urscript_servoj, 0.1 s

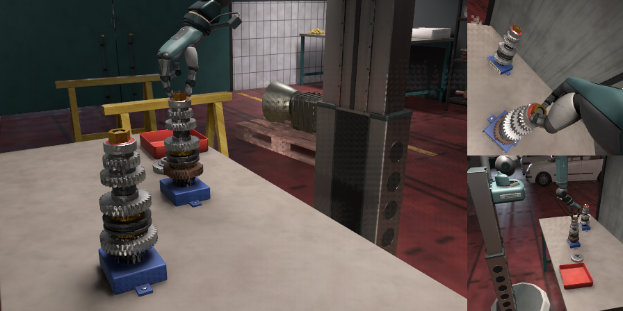R joints 2 54 125 -36 0, 516 -4 1028, 0 0 -100, 100 -3 0, 11, tips 24 29 124, 15 65 125, 6 45 62. Torso joints 936. Base. Camera 983 873 1201, -54 -78 -31, -82 58 -2
servoj([0.0413, 0.9415, 2.1769, -0.6248, -0.0087])
rq_move(226)
set_thumb([0.024, 0.029, 0.124])
set_index([0.015, 0.065, 0.125])
set_middle([0.006, 0.045, 0.062])
set_torso([0.936])
set_base([0.000, 0.000, 0.0000])

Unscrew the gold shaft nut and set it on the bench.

servoj([0.0214, 0.9396, 2.1749, -0.6232, -0.1491])
rq_move(255)
set_thumb([0.017, 0.067, 0.105])
set_index([0.023, 0.023, 0.103])
set_base([0.000, 0.000, 0.0002])
